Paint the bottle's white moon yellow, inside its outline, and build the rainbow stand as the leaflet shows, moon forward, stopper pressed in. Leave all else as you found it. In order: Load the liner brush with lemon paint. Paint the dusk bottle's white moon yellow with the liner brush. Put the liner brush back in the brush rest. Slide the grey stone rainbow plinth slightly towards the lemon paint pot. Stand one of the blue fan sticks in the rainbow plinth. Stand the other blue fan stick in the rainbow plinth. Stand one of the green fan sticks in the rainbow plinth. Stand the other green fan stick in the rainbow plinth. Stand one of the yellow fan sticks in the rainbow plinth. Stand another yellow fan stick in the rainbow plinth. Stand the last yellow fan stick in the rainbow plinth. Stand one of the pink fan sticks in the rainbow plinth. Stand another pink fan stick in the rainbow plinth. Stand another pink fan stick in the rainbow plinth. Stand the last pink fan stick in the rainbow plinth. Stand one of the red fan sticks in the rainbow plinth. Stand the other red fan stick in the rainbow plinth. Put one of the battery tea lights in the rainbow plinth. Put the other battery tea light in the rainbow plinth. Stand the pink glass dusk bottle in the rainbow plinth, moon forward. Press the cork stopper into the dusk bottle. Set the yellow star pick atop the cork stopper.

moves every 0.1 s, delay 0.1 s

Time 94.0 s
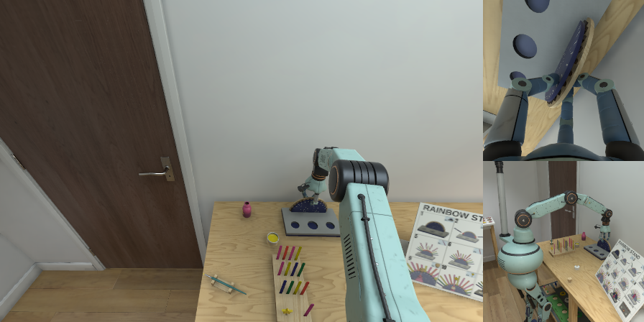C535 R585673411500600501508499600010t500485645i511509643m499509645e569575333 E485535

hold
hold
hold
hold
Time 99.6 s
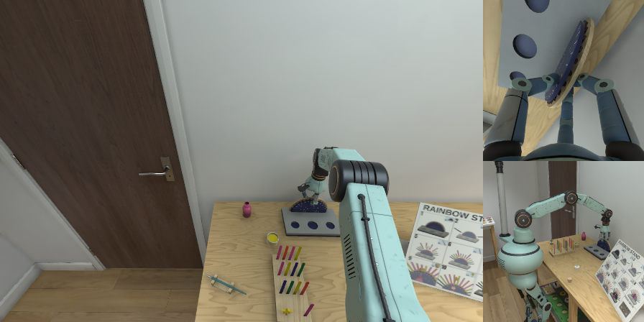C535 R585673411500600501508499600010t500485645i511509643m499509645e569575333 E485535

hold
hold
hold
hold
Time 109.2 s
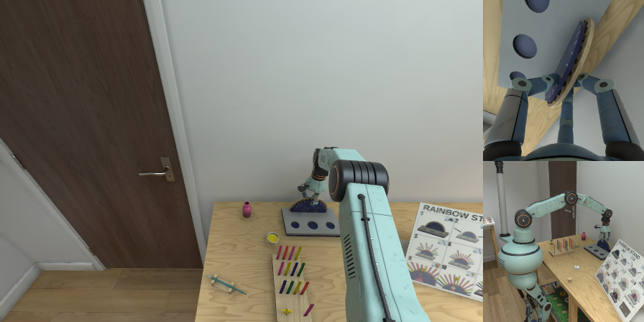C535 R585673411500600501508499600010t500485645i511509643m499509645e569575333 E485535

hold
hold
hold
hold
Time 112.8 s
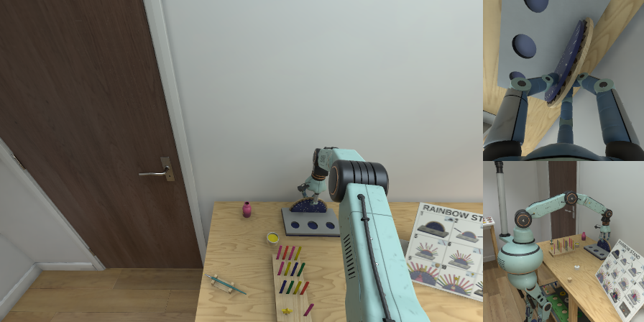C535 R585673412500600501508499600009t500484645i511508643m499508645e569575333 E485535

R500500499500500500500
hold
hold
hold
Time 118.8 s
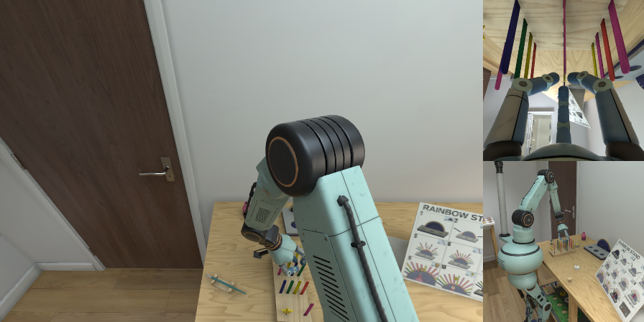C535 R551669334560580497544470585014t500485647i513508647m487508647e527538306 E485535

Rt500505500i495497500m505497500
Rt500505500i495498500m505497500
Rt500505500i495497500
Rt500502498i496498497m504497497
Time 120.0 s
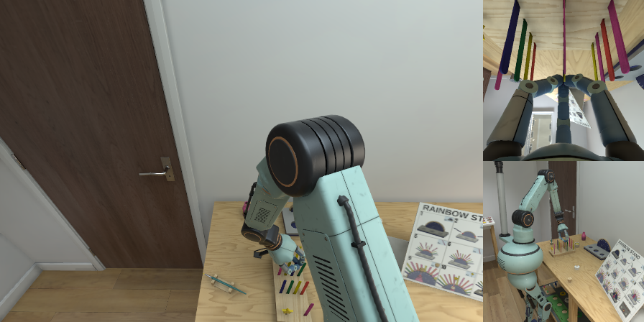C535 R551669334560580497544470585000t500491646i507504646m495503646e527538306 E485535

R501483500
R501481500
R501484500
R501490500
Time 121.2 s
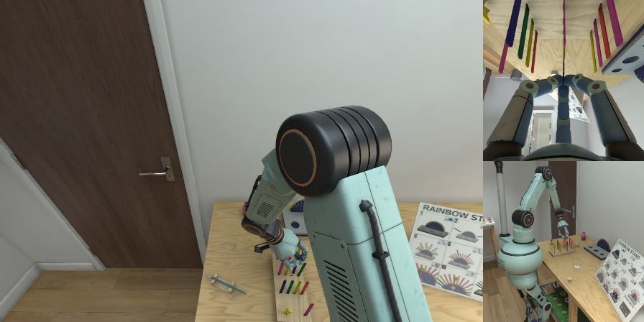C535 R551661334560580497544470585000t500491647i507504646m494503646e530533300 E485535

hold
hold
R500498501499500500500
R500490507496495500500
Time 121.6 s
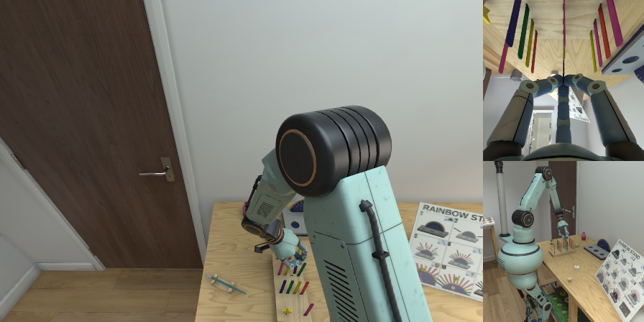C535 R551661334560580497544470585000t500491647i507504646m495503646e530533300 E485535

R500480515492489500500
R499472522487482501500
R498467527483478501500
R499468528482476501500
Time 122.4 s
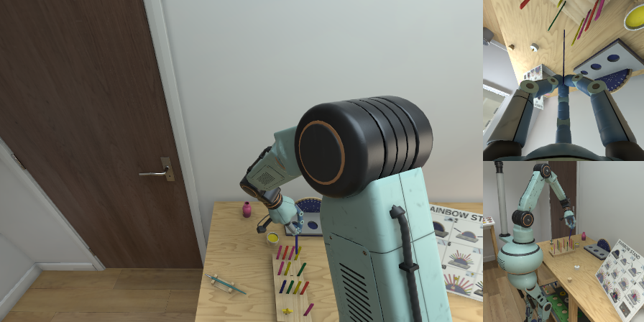C535 R550640351559581497495508600000t500491647i507504646m495503646e535528295 E485535

R497486523483476501500
R496490523482475501500
R496494522482475501500
R496497522483475501500
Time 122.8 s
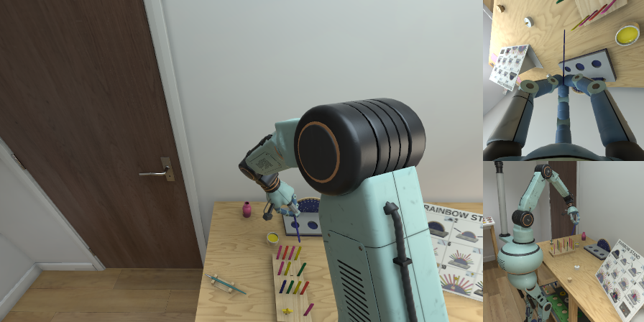C535 R548634362558581497460532586000t500491647i507504646m495503646e535530298 E485535

R496500521483475501500
R495503521483475501500
R495507521483474501500
R494510521483474501500
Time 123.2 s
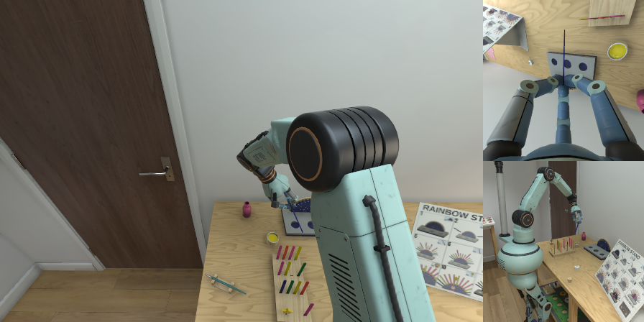C535 R546634371558582498432549554000t500491647i507504646m495503646e533534304 E485535

R494513521483475501500
R493516521483475501500
R493518522484475501500
R493521523484474501500
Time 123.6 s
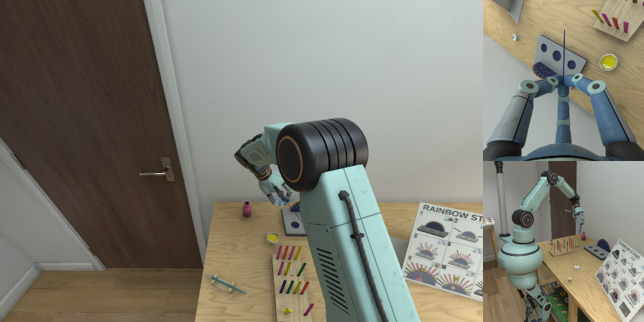C535 R543639380557582498418557512000t500491647i507504646m495503646e531542311 E485535

R493524522484475501500
R492527523484475501500
R491529525484474502500
R490531526484474502500
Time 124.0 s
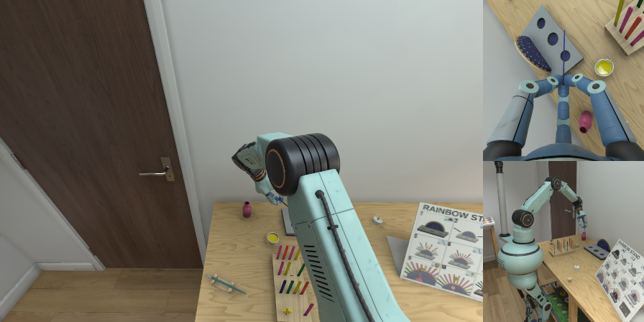C535 R540648389556583498420554472000t500491647i507504646m495503646e528553320 E485535

R490534526484474501500
R489536527484475501500
R490536527486477501500
R492530522489481501500
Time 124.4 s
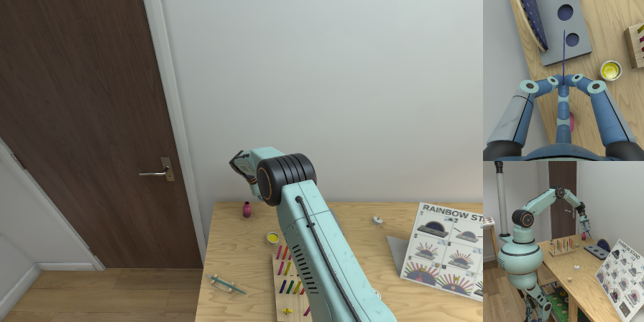C535 R536662400555583499438540433000t500491647i507504646m495503646e525571329 E485535

R494521515493486501500
R497510508497493500500
R499503502499498500500
hold
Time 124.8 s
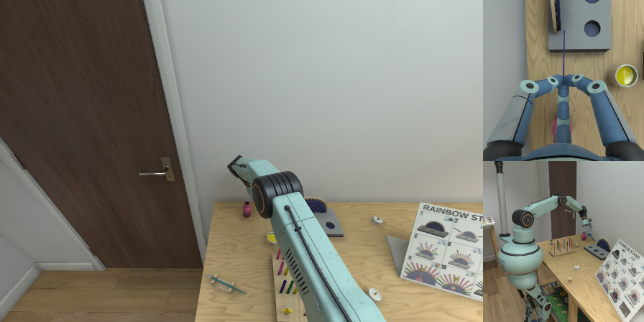C535 R533673408554584499457527414000t500491647i507504646m495503646e524585333 E485535

R500500500501500500500
hold
hold
hold
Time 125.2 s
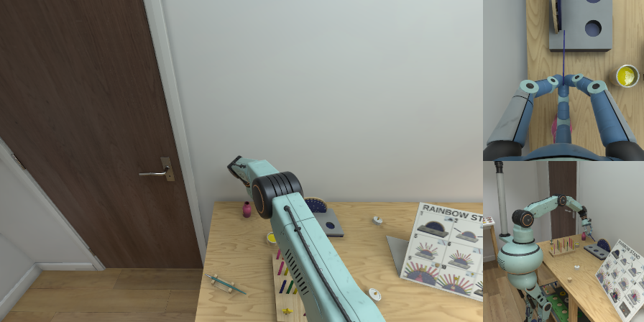C535 R533674408554584500457528414000t500491647i507504646m495503646e524585333 E485535

hold
hold
R501500501
R504502503500499497500
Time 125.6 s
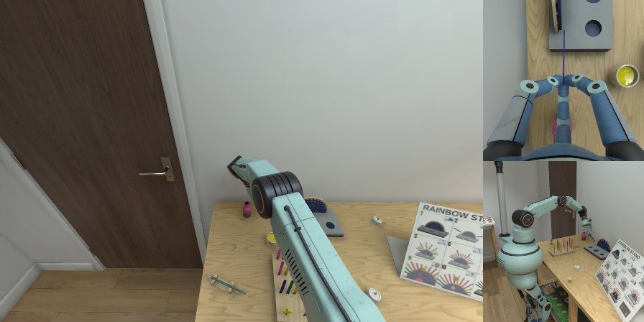C535 R533674408554584500457528414000t500491647i507504646m495503646e524585333 E485535

R508504504500498494500
R509504505
R508503505
R506502504
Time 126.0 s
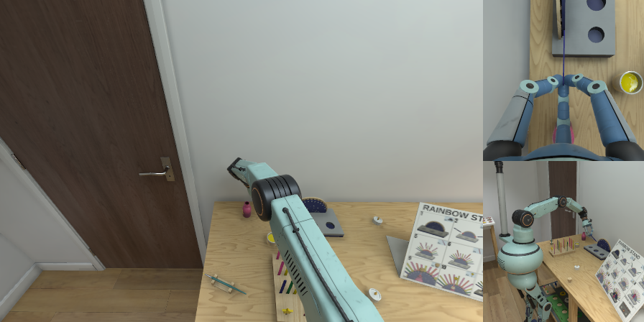C535 R535675409558581501460530413000t500492647i507504646m495503646e524588334 E485535

R503502503
R502501502
R502501502
R502501502
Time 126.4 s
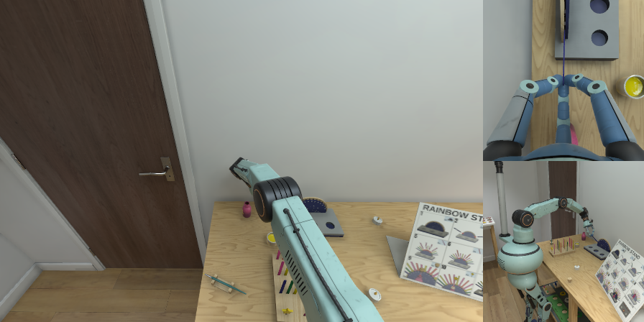C535 R537675411559581501460530413000t500492647i507504646m495503646e525590335 E485535

R502501501
R503501500
R505501499
R507502499
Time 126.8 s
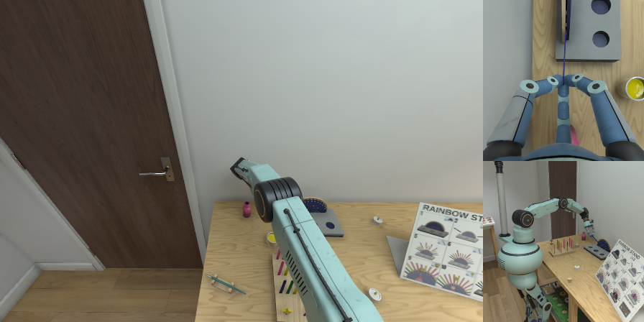C535 R538676412559581501460530413000t500491647i507504646m495503646e525591335 E485535

R508503498
R509504498
R510503499
R506502499
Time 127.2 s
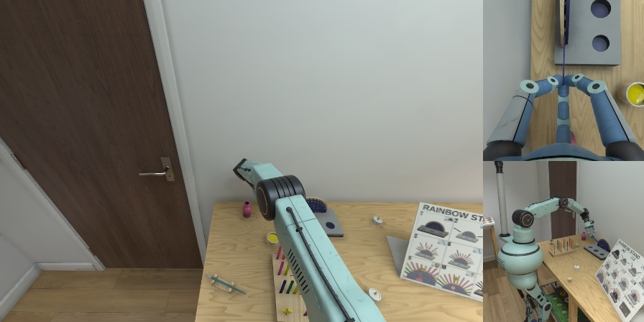C535 R541677411559581501460530413000t500491647i507504646m495503646e527589335 E485535

hold
R500500500
hold
hold
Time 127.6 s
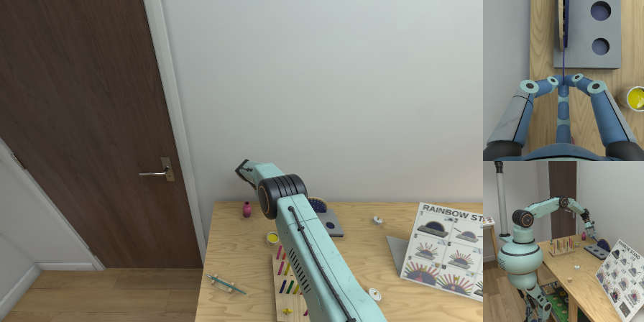C535 R543678411559581501460530413000t500491647i507504646m495503646e528588335 E485535

hold
hold
hold
hold
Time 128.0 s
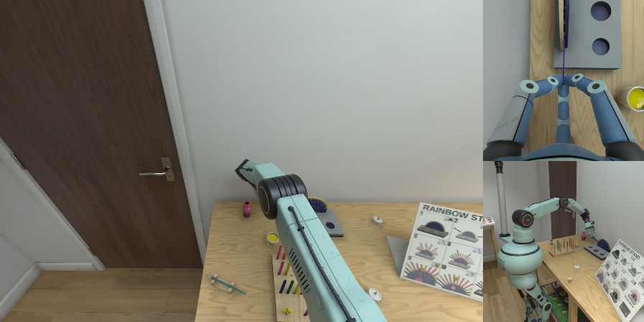C535 R543678411559581501460530413000t500491647i507504646m495503646e528588335 E485535

hold
Rt500501500i499499500m501500500
Rt500499500i501500500m499500500
Rt500498500i502501500m498501500
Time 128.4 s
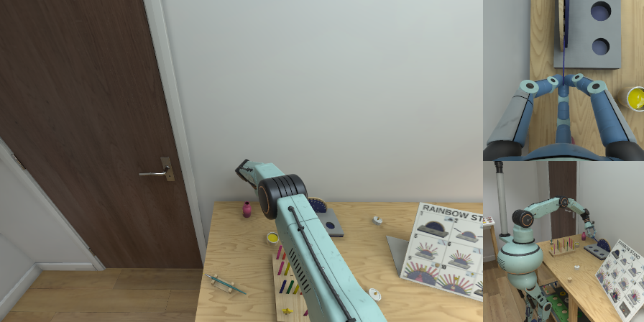C535 R543678411559581501460530413000t500491647i507505647m495503646e528588335 E485535

Rt500496500i504502500m496502500
Rt500493500i507504500m492505500
Rt500495500i505503500
hold
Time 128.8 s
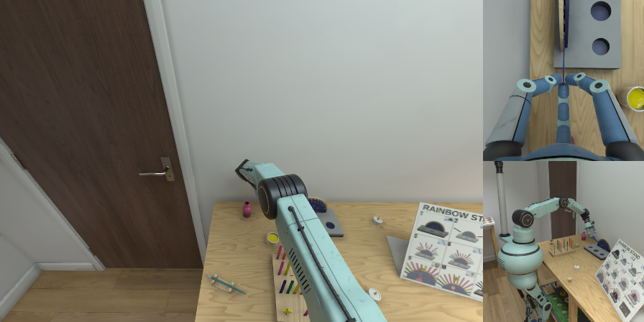C535 R543678411559581501460530413008t500487647i511507647m491505646e528588335 E485535

Ri501500500
R494496499500501500500
R485489498501502500500
R480487490505507500500
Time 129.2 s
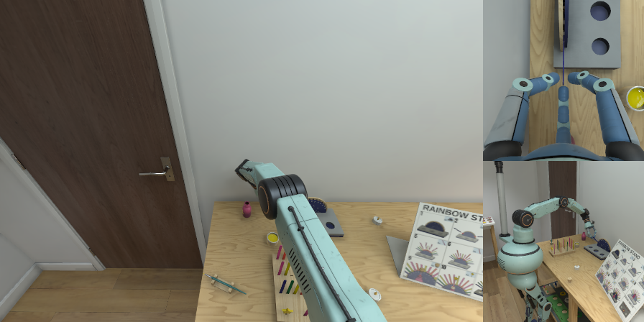C535 R543677411559581500459530414016t500484647i514508647m487508646e527588335 E485535

R480490480511515500500
R480492472515521500500
R480492468517523500500
R480493466517525500500
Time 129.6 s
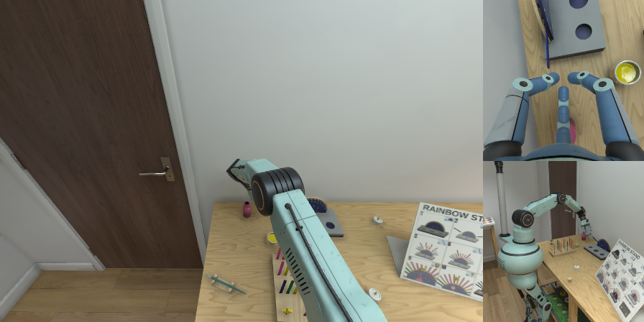C535 R534672403559581501444542429016t500484647i514508647m486508646e523579331 E485535

R480493465517526500500
R479493465518526500500
R479492466518525500500
R479492466518526500500
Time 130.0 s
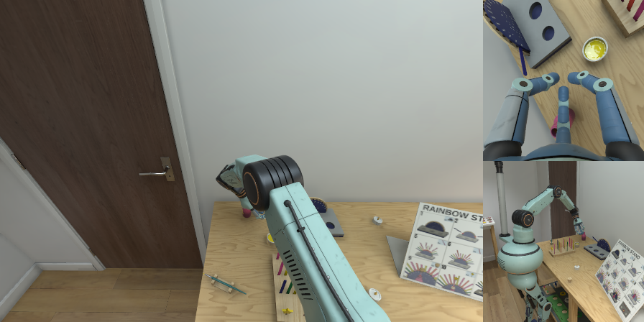C535 R525669388559580501424556467016t500484647i514508647m486508646e518566324 E485535

R480493466518526500500
R480493466517526500500
R479493466517526501500
R479493465518526500500
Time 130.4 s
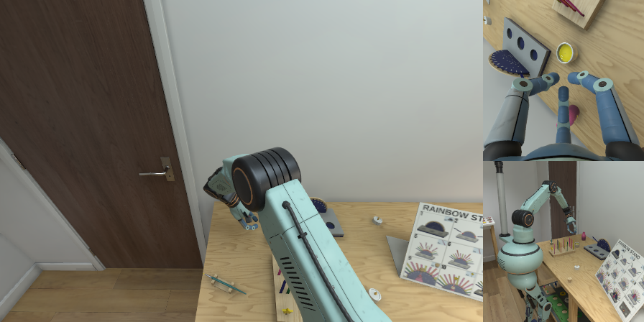C535 R518666375560580501420560508016t500484647i514508647m486508646e513558316 E485535

R480493466518525500500
R479493466518525500500
R479493465518526500500
R480493466517526500500
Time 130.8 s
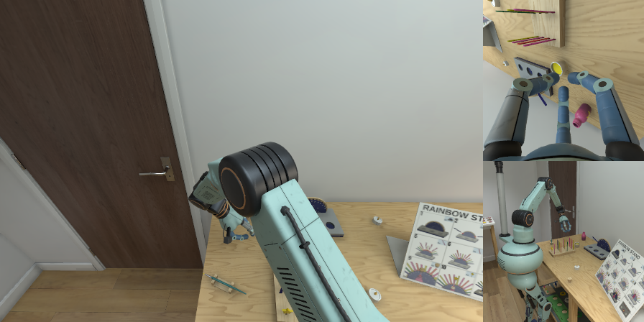C535 R508663358560580500434549557016t500484647i514508647m486508646e508551308 E485535

R480492466518526500500
R479493466518525500500
R479493465518526500500
R480493465518526500500
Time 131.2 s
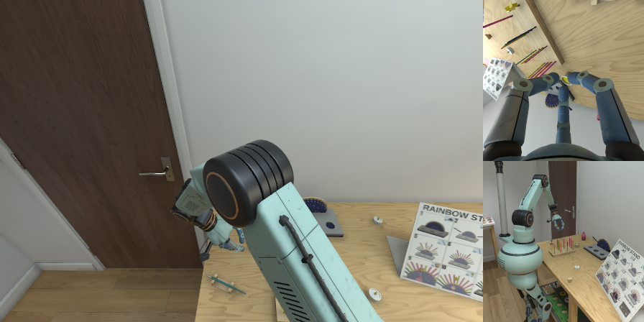C535 R499659343560580500462528588016t500484647i514508647m486508646e504546300 E485535

R479492465518526500500
R479493466518525500500
R479493465518526499500
R480493465518526499500
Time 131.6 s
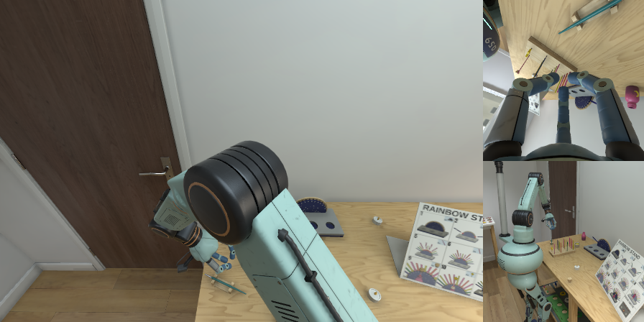C535 R490656327560580499499502600016t500484647i514508647m486508646e501543292 E485535

R480493466518526500500
R482493471516522500500
R486495477512518500500
R492498486507511500500
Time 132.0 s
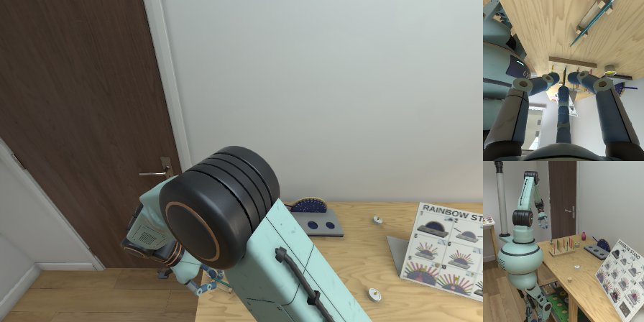C535 R483653314560580499531478593016t500484647i514508647m486508646e497540285 E485535

R497499495
hold
hold
R500500500
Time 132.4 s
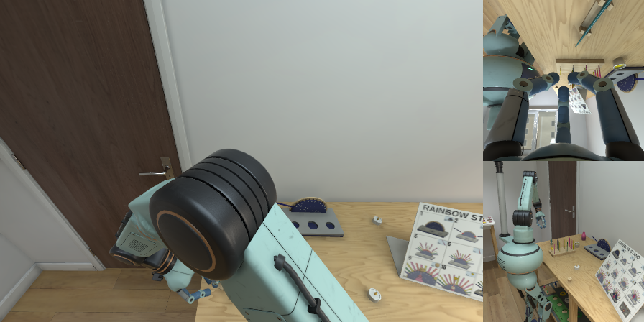C535 R480652309560580498542470585016t500484647i514508647m486508646e496540283 E485535

hold
B499498498
B496492492
B493484483
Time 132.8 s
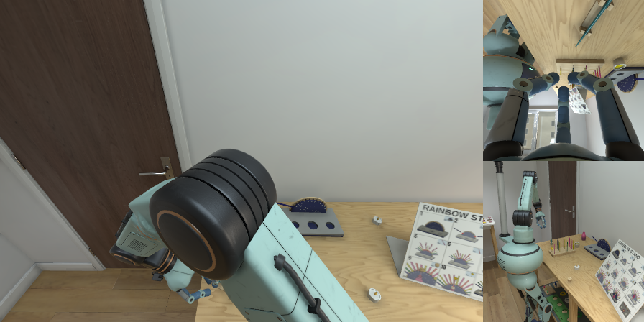C535 R480652309560580498542470585016t500484647i514508647m486508646e497540283 E485535

B490477475
B487472469
B485470467
B485470467
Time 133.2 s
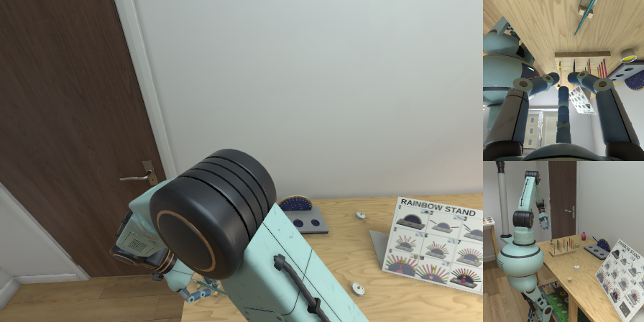C535 R480652309560580498542470586016t500484647i514508647m486508646e496540283 E485535

B487473470
B490478476
B493485483
B496493492
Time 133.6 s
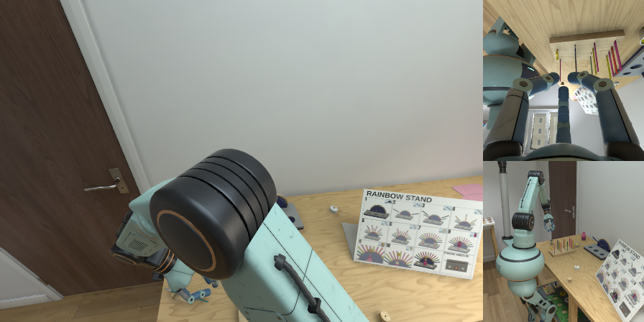C535 R479652309560580498542470585016t500484647i514508647m486508646e497540283 E485535

B500495494
B503490489
B505481480
B506474474
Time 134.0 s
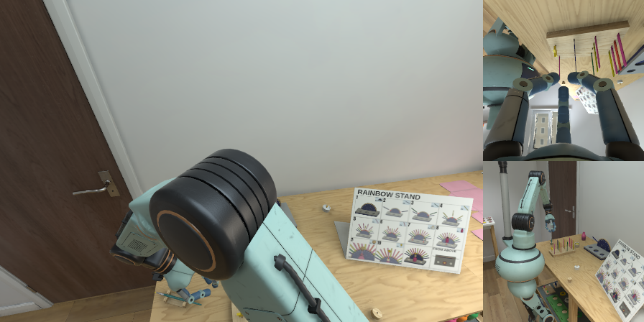C535 R480652310561580498542470585016t500484647i514508647m486508646e498540284 E485535

B506472473
B505475475
B503482482
B502491491
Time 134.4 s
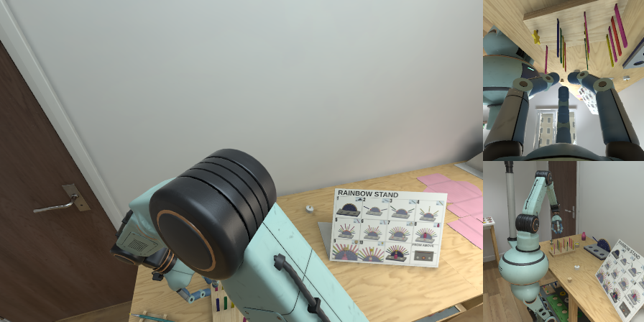C535 R480652309560580498542470586016t500484647i514508647m486508646e496540282 E485535

hold
hold
hold
hold
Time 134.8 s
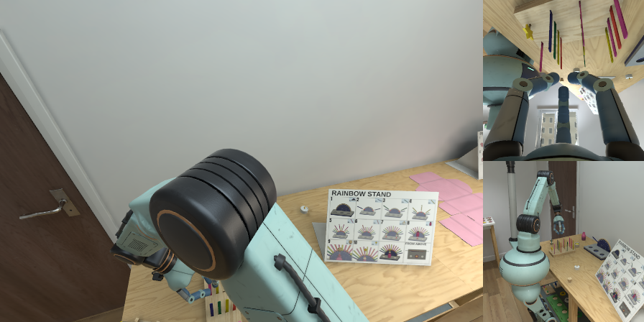C535 R480652309560580498542470585016t500484647i514508647m486508646e497540283 E485535

hold
hold
hold
E512510
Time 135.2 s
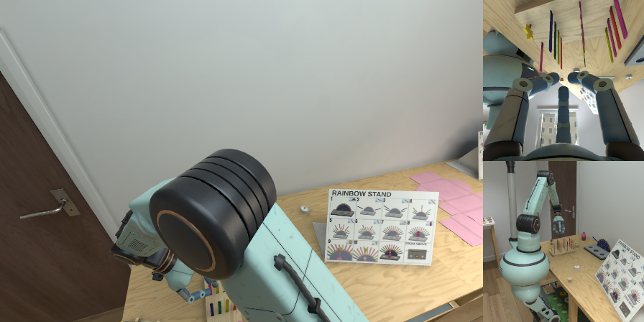C535 R480652309560580498542470585016t500484647i514508647m486508646e496540283 E485535

E538531
E570556
E591573
E592574
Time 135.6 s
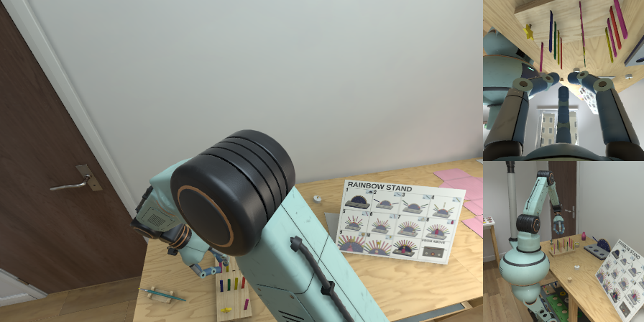C541 R490650312560580490553470579016t500484647i514508647m486508646e504538284 E492541

E571557
hold
hold
hold
